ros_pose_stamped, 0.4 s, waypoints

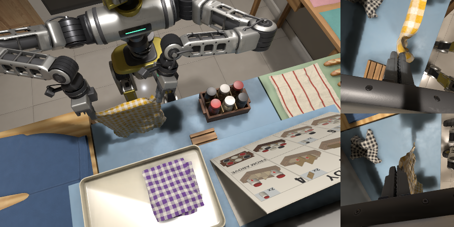R 344 -223 1143, 26 0 -97, -97 0 -26, 2. L 344 14 1133, 26 -35 -90, -96 -9 -25, 3. Base. Camera 713 -22 1849, -38 7 -92, 28 96 -4
right_pose: {position: {x: 0.3440, y: -0.2231, z: 1.1426}, orientation: {x: -0.701, y: 0.702, z: -0.092, w: 0.091}}
right_gripper: {position: 0.0020}
left_pose: {position: {x: 0.3442, y: 0.0136, z: 1.1331}, orientation: {x: 0.706, y: -0.673, z: 0.220, w: 0.035}}
left_gripper: {position: 0.0032}
base: {forward: 0.0000, left: 0.0000, turn_left: 0.000}

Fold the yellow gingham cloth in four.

right_pose: {position: {x: 0.3414, y: -0.2227, z: 1.1164}, orientation: {x: -0.701, y: 0.702, z: -0.092, w: 0.091}}
right_gripper: {position: 0.0000}
left_pose: {position: {x: 0.3424, y: 0.0157, z: 1.1013}, orientation: {x: 0.707, y: -0.675, z: 0.207, w: 0.028}}
left_gripper: {position: 0.0000}
